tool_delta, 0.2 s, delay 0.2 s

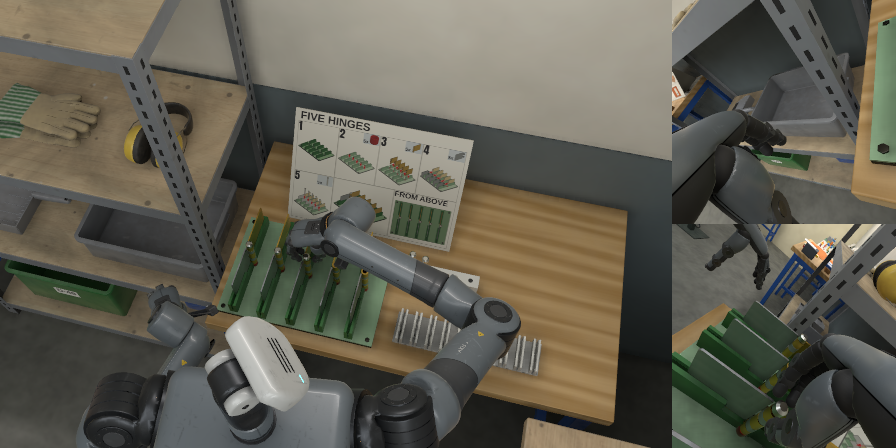R -109 1416 741, -2 100 2, -96 -2 26, 21, tips 17 28 124, 25 66 124, 6 65 124, -13 40 67. L -409 1480 626, 0 100 0, 48 0 -88, 96, tips 17 13 122, 29 -106 123, 6 -107 125, -18 -107 121. Base. Camera 1537, -3 86 50, 100 3 0

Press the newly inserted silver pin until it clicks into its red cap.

R499503489502502500499t500499500i500501500m500500500r500500500 B500500500
